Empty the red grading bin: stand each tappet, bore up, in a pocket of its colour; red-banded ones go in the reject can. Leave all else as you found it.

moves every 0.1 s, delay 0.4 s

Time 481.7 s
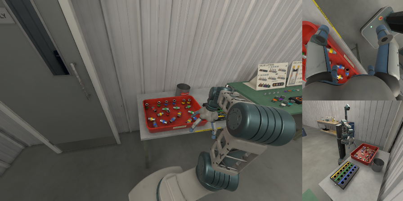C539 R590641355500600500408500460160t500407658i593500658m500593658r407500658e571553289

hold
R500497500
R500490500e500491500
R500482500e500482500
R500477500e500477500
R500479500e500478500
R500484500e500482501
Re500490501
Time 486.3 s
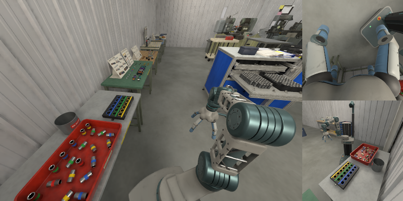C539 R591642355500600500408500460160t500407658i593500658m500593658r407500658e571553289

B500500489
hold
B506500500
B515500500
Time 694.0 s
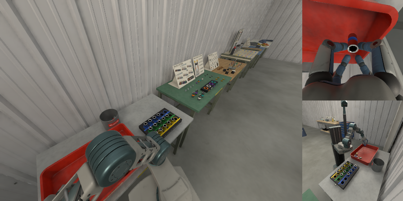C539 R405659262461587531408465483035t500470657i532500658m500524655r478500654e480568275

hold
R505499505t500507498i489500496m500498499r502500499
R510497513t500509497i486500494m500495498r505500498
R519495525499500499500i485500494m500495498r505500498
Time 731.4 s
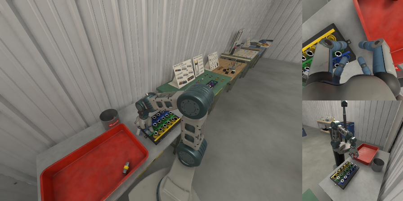C539 R488658353496600505415494552053t500464657i536500657m500536658r464500657e540554313

R473517457498515494500
R477518464499513495500
R485515475499509497500
R491509485499505499500
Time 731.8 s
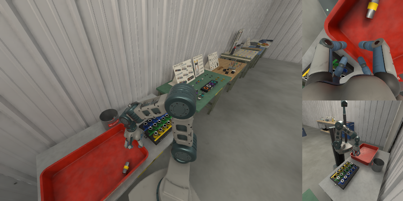C539 R476663332506600501429504571053t500464657i536500657m500536658r464500657e527555313

R496504494
hold
R500500500500500500500
hold
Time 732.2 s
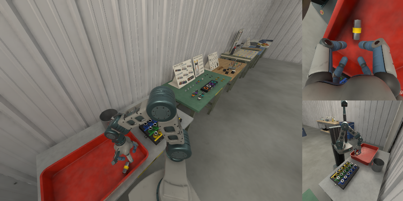C539 R467670317514599498444509582053t500464657i537500657m500536658r464500657e512557313

hold
R500505501
R500510501
R500518501
R500522500e487510501
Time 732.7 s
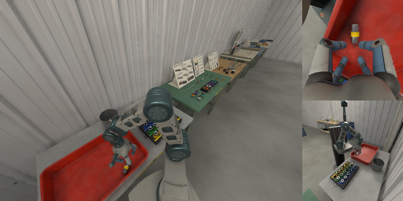C539 R466671315514599498446510583053t500464657i537500657m500536658r464500657e510558313

R500523500499500501500e488511502
R500520500t500505500i494500500m500494500r505500500
R500514500t500511500i488500500m500488500r511500500
R500508500500500500500t500511500i488500500r511500500
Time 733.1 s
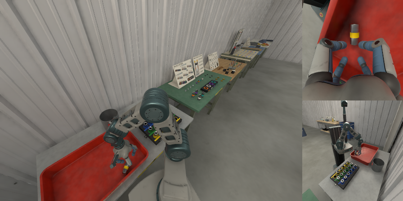C539 R466676316514599498446510583053t500464657i536500657m500536658r464500657e507559313

R500503501t500499499i498500498m500498498r501500499
Rt500502497i494500496m500498497r502500497
R500503501t500505496i490500494m500495496r505500496
hold
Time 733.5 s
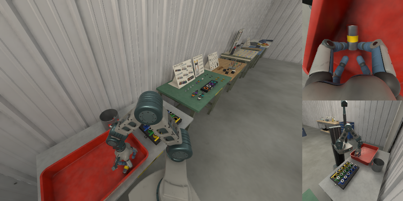C539 R466684315514599497446511583041t500469658i531500658m500529658r471500657e503563314

R497501501i492500497
R493500502t500504499
R487500504
R483500504
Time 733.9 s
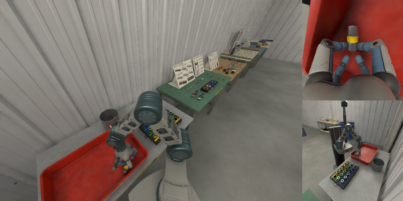C539 R466684316514599496445511583036t500469656i530500656m500524654r476500654e502563314

R480500504
R479500505
R479500505
R479500505
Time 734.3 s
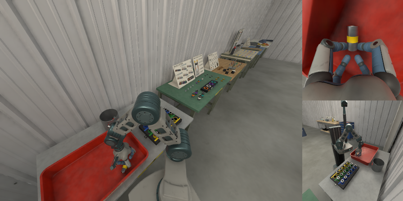C539 R463684316514599496446511583034t500469656i530500656m500521653r478500653e500564314

R480500504
R481500504i494499498
R486500503t500501500i498500500
R490500502t500499500i501500500m500501500r499500500
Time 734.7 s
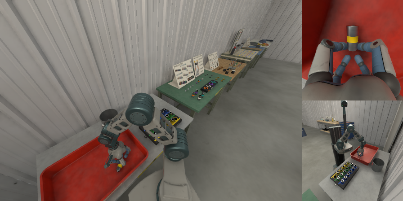C539 R454684318514599496446511583034t500468656i530500656m500521653r478500653e494566315

Rt500497500i503500500m500503500r497500500
Rt500496500i503500500m500505501r495500501
R500497499502500501500
R500493497505500501500m500502500r498500500
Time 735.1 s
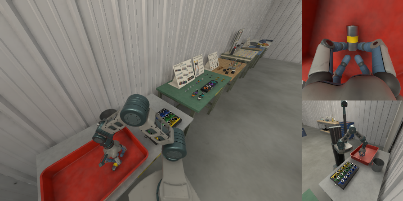C539 R447684320514599496446511583035t500468656i531500657m500521653r478500653e489568316

R499487493509499501500t500501500
R499482490512499502500t500498500i505500500m500508501r493500501
R498480486515499502500t500496500m500511502r489500502
R498481483517499502500t500496501i505500501m500512503r489500503
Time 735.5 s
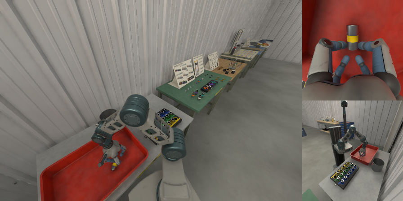C539 R447683320513599498446509583043t500464656i534500657m500526654r474500654e489568316

R496487481516499502500m500508502r492500502
R497494483513499502500t500498501m500505502r495500502
R499501488509499501500i501500500m500503501r497500501
R499504493505500501500i501500500r498500501
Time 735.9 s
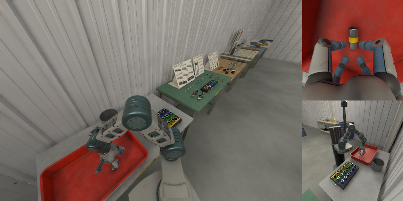C539 R446676316510598516444492583053t500461657i538500657m500533655r467500655e492564308

R499503496
R500501499501500500500m500501500r499500500
hold
hold
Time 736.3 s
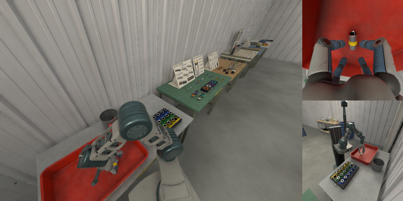C539 R445674310507595532444477580062t500459658i540500658m500540657r460500657e491563299

R500505500
R500510500
R500515499
R500517499t500506500i494500500m500494500r506500500
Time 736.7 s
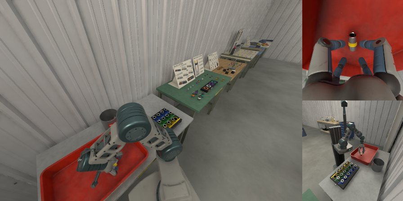C539 R445675309507594533444476579063t500459658i541500658m500541657r459500657e490564298

R500515500t500512500i488500500m500488500r512500500
R500510500t500513500i488500500m500488500r512500500
Rt500511500i488500500m500488500r512500500
R500501500t500501499i497500498m500498499r502500499
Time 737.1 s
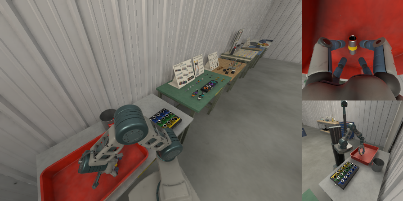C539 R445679309507594533444476580063t500459658i541500658m500541657r459500657e488565297

Rt500503497i492500496m500496497r503500497
Rm500498497
Ri493500497
R500499500
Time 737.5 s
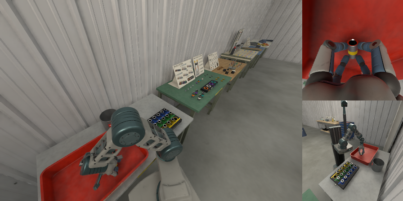C539 R444683309507594533444476580039t500470659i532500659m500527658r473500658e485567296

R500495500
R500490500
R500484500501500500500
R500479500502500500500
R500474499504500499500
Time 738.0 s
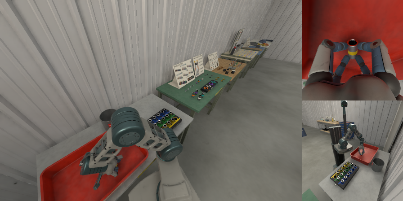C539 R445683309507594533444476579038t500469657i531500657m500526655r474500655e485567296

R500471499506500498500
R500469499508500498500
R500469499509500498500
R500472498509500498500
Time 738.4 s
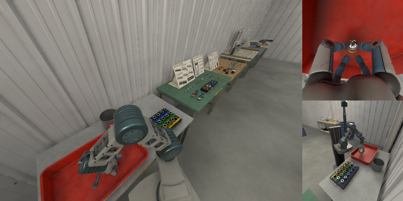C539 R445677309507594534444475579038t500469657i531500657m500525655r474500655e488565297

R499476498508500498500
R499483499506500498500
R500489500505500499500
hold
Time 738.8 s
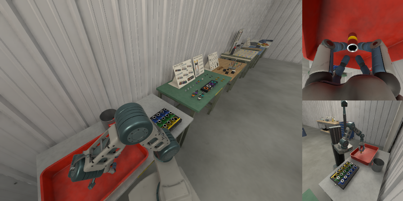C539 R445664309509590543443469576038t500469657i531500657m500525655r474500655e491561295

hold
hold
R506497505t500506498i491500496m500498499r502500499
R514494512499501500500t500508497i488500495m500495498r505500498
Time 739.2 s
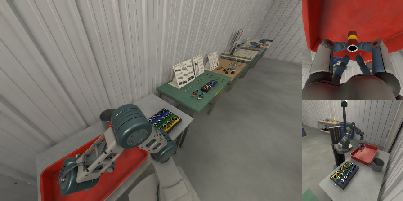C539 R444657309510585551443463573038t500469657i531500657m500525655r474500655e490560292

R525489521m500495498r505500498
R534487529498501500500t500509497i487499495m500495498r505500498
R540486534498501501500m500497499r503500499
R544486536498501501500r502500500
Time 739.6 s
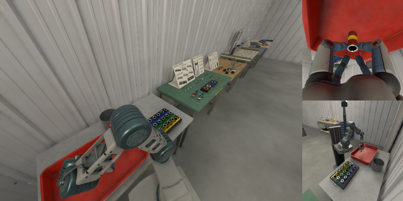C539 R445656310511585552442463573037t500469657i531500657m500525654r475500654e490560292

R545487537498501500500i487499495
R544489537498501500500
R544491537
R545492537499502500500
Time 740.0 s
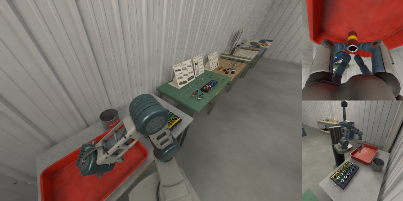C539 R458651321510586550444464574031t500470657i531500657m500520652r480500652e505555301

R545492537498502500500e548500499
R545493537498501500500e545500492
R546494537498501500500e540500489
R544496538e535501488
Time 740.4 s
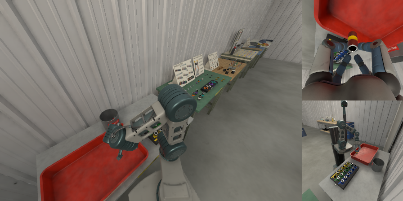C539 R476647336510588547445465576030t500470657i531500657m500519652r481500653e526553310

R544497538499501501500e528501485
R545497537498501501500
R545498537498501501500
R544500538
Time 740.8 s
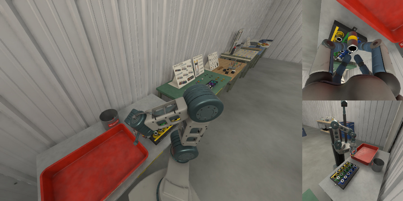C539 R495645352511589544446468578030t500470657i531500657m500519652r481500653e545553308

R545501538499501500500
R546501537498502501500
R544502538
R544504538499501501500
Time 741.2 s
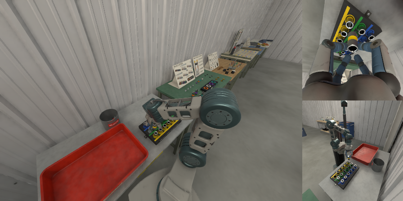C539 R513644368511590541447470579030t500470657i531500657m500519652r481500653e555553303

R544505538498501500500
R544507538
R543509537499501500500
R541512535499501501500
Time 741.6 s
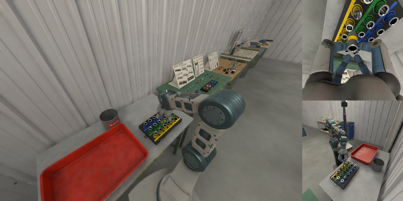C539 R532645384510592539449471581030t500470657i531500657m500519652r481500653e556553303

R534516529499501501500
R525520521
R512523512e505511518
R503524505500500500500
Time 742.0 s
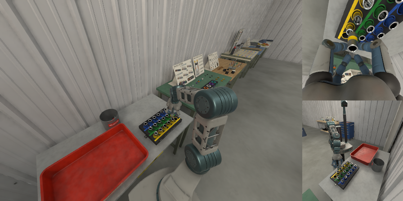C539 R551648400511593536450474582030t500470657i531500657m500519652r481500653e556555313

R499520500
R498513500
R498506499
hold
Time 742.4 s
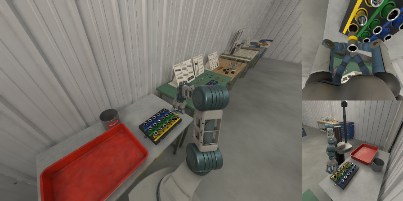C539 R562656409510593535451474583030t500470657i531500657m500519652r481500653e559559324

hold
hold
R500500500
R500503500
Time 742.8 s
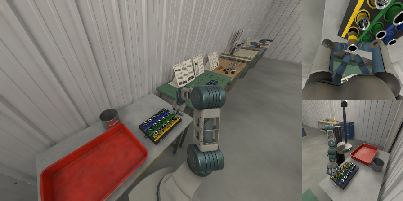C539 R562662409510593535451474583030t500470657i531500657m500519652r481500653e559561327

R499508501499500501500
R499511500i487499495
R499511500i487499495
R500510500i487499495
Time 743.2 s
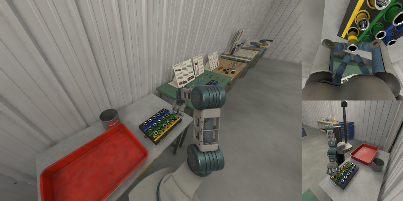C539 R562662409510593535451474583030t500470657i531500657m500519652r481500653e559561327

R500510500i487499495
R500512500t500504499i493499498
R500511500t500499500i501500500
R500507500t500498500i502500500m500502500r498500500
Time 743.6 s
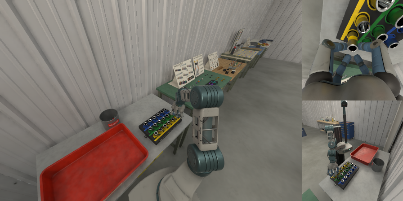C539 R561666409510594534451475583030t500470657i531500657m500519652r481500653e559562329

R500503499t500496500i504500500m500505501r495500501
hold
Rm500503500r497500500
Ri500500499m500505501r494500501
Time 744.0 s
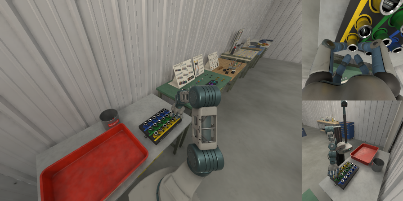C539 R562671409510594534451475583031t500469657i532500657m500519652r481500653e558564332

R500499500i501500500m500508503r491500503
R500494500t500499500m500510503r490500503
R500487500m500508503r492500503
R499476500m500506502
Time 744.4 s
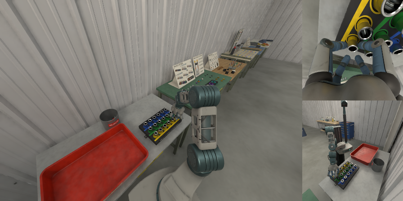C539 R562672409510594534451475583039t500465657i535500657m500523653r477500653e558564332

R497466499499500500500t500494500i506500500m500509501r491500501
R491460497497500501500t500485500i516500500m500517501r483500500
R486458495495500501500r485500500
R479459492492500502500t500491500r490500500
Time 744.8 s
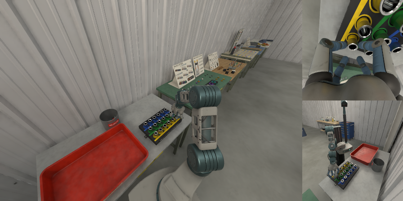C539 R562670409510594534451475583049t500464657i536500657m500532656r467500656e558563331

R474462489490500503500m500505500
R468467487489500503500i501500500
R464473485489500503500
R460480484489500503500
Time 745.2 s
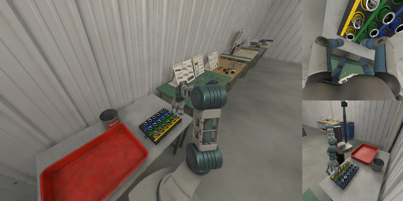C539 R558654408509595531451477584076t500452657i548500657m500547657r453500657e558559324

R458485483489500503500e489501505
R460488483490500502500
R464490484491500502500
R473493488493500502500
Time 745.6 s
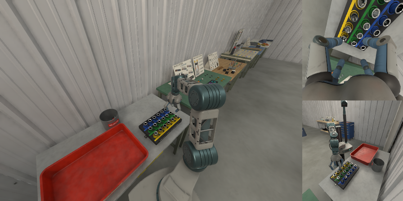C539 R546640402505598518452487587084t500449657i552500657m500551657r449500657e553557322

R483496493495500501500
R493498497
R497499499499500501500
hold
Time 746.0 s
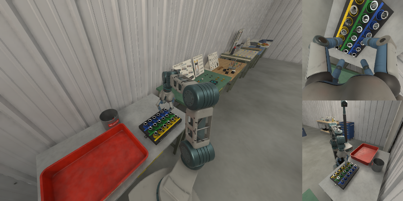C539 R530634395502600504452497588084t500449657i552500657m500551657r449500657e548557324

hold
hold
hold
hold
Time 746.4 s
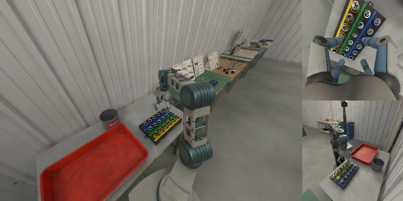C539 R525633393501600500452500588084t500449657i552500657m500551657r449500657e547557325

hold
hold
hold
hold
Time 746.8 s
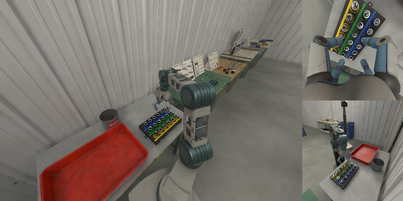C539 R525633393500600500453500588084t500449657i552500657m500551657r449500657e547557325

hold
hold
hold
hold
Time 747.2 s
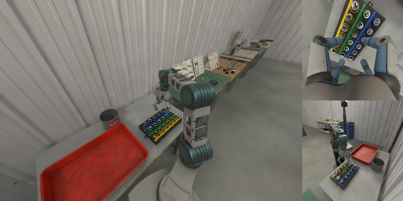C539 R525633393500600500452500588084t500449657i552500657m500551657r449500657e547557325

done
